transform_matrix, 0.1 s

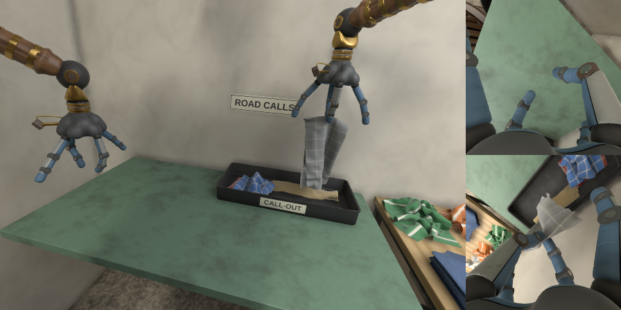R 807 -318 338, 0 0 -100, 100 2 0, 0, tips 0 -9 180, 115 0 177, 2 10 180, -116 0 177. L 518 428 148, 0 0 -100, 11 99 0, 55, tips 0 37 179, 146 0 157, 0 -37 179, -146 0 157. Base. Camera -42 -196 485, 90 22 -36, 26 -96 6
right matrix: -0.023 1.000 0.001 0.807 1.000 0.023 -0.002 -0.318 -0.002 0.001 -1.000 0.338; gripper: 0.000; thumb: 0.000 -0.009 0.180; index: 0.115 0.000 0.177; middle: 0.002 0.010 0.180; ring: -0.116 0.000 0.177
left matrix: -0.994 0.106 0.000 0.518 0.106 0.994 0.002 0.428 0.000 0.002 -1.000 0.148; gripper: 0.055; thumb: 0.000 0.037 0.179; index: 0.146 0.000 0.157; middle: 0.000 -0.037 0.179; ring: -0.146 0.000 0.157
base: 0.000 0.000 0.000

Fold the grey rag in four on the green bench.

right matrix: -0.119 0.993 0.000 0.791 0.993 0.119 -0.003 -0.308 -0.003 0.000 -1.000 0.345; thumb: 0.000 0.005 0.172; middle: 0.000 -0.008 0.170; ring: -0.115 0.000 0.177
left matrix: -0.994 0.106 0.001 0.517 0.106 0.994 0.002 0.428 0.000 0.002 -1.000 0.148; index: 0.147 0.000 0.157; ring: -0.146 0.000 0.158
